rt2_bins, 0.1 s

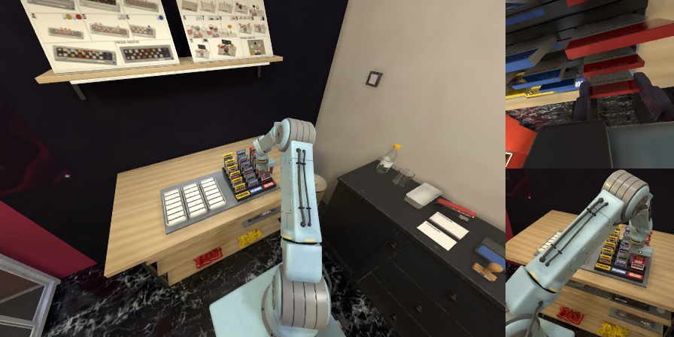R 608 -215 91, -3 0 -100, 0 -100 0, 57. Base. Camera 15 146 739, 67 -35 -65, -46 -89 0

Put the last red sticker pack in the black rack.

0 129 128 126 128 124 128 61 128 128 128
